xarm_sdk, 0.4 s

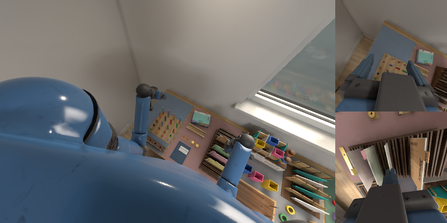R 413 -260 905, 1 0 -100, 99 -14 1, 2. L 510 300 1084, 57 0 -82, 13 -99 9, 94. Base. Camera 92 29 1695, 47 22 -86, 43 -90 0
right.set_servo_cartesian([413.2, -259.9, 904.7, 179.7, -0.1, 81.8])
right.set_gripper_position(17)
left.set_servo_cartesian([509.9, 299.8, 1083.6, 173.9, -34.1, 10.7])
left.set_gripper_position(850)
base.move(0.0, 0.0, 0.0)

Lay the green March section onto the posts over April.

right.set_servo_cartesian([413.0, -259.0, 927.2, 179.8, -0.1, 81.7])
right.set_gripper_position(0)
